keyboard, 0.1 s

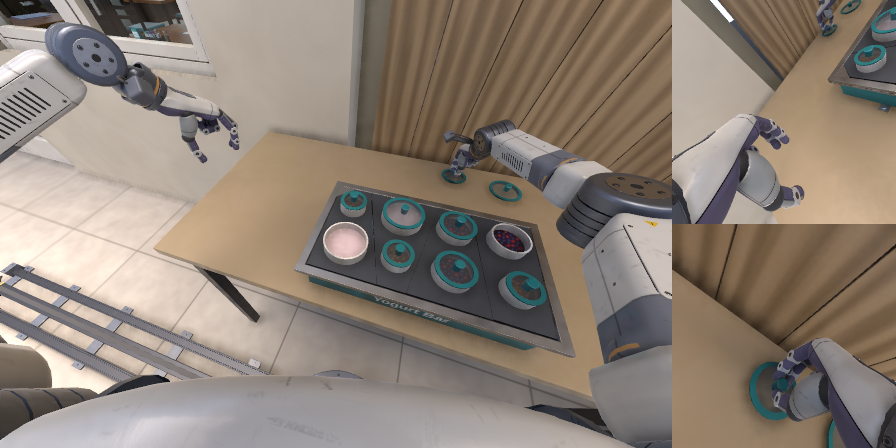R 424 504 636, 0 100 1, 32 -1 95, 10, tips 15 36 123, 24 61 125, 6 60 124, -10 40 61, -21 40 55. L -269 293 451, 0 100 0, -68 0 -73, 60, tips 15 -9 124, 24 -84 126, 6 -85 125, -10 -40 66, -21 -39 59. Base. Camera 531, 0 78 62, 100 0 0

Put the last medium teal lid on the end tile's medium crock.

R> r7 x10 ring 0 0 -1 little 0 0 -2 L> x1
